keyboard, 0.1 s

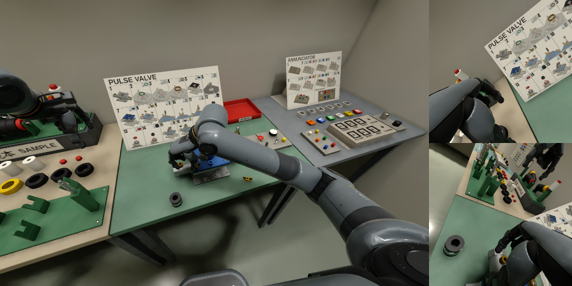R -107 435 328, 2 100 -1, -98 2 21, 23, tips 20 17 124, 26 71 125, 6 43 75, -13 40 67. L -390 297 341, 0 100 1, 39 1 -92, 46, tips 17 -4 124, 27 -89 125, 6 -44 75, -13 -40 66. Base. Head -8 45. Camera 536, 0 70 71, 100 0 0

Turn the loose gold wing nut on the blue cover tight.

R> x15
